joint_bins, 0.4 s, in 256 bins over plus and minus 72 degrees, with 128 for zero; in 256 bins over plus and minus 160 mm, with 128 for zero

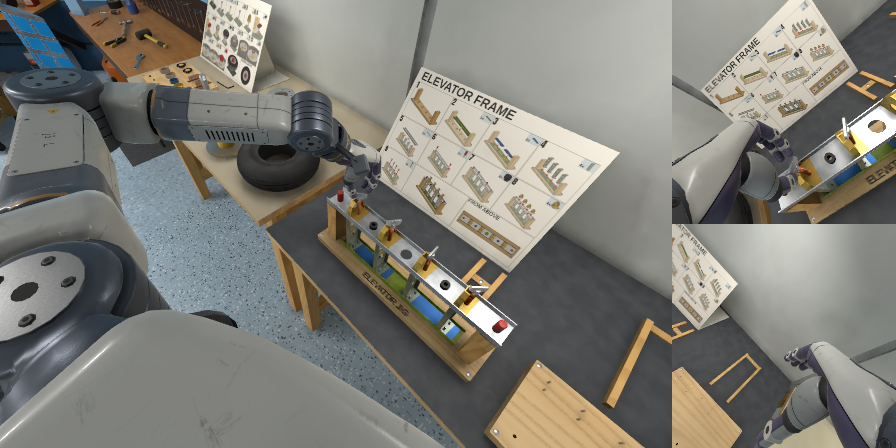R joints 115 89 -65 107 -86 102 -161, 391 -470 557, 0 0 -100, 100 0 0, 96, tips 15 -12 123, 21 106 124, 4 106 125, -13 107 122, -28 104 102. L joints 84 69 -94 119 60 -53 42, 519 252 243, 0 0 -100, -95 32 0, 22, tips 15 -29 124, 24 -65 126, 6 -65 125, -10 -40 66, -22 -39 59. Torso joints 856. Base. Camera 112 42 701, 51 34 -79, 56 -83 0

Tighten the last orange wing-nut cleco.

128 128 129 129 128 129 128 255 128 128 128 128 128 128 128 128 128 128 128 128 128 128 128 112 121 141 133 105 100 173 22 128 123 128 128 128 128 128 132 128 128 128 128 128 128 128 128 128 128 128
